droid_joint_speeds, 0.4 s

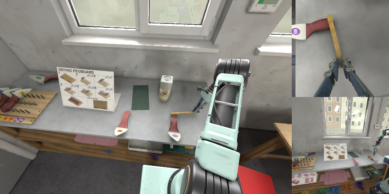R joints 17 68 -14 67 27 71 46, 525 -164 44, -24 35 -90, 97 13 -21, 13. Torso joints 410. Base. Head 6 49. Camera -2 142 763, 66 7 -75, 10 -99 0

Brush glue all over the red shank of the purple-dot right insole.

[-0.16, -0.11, -0.04, 0.24, 0.10, -0.12, 0.02, 0.93, 0.000, 0.000, 0.000, 0.000, 0.00, 0.00]
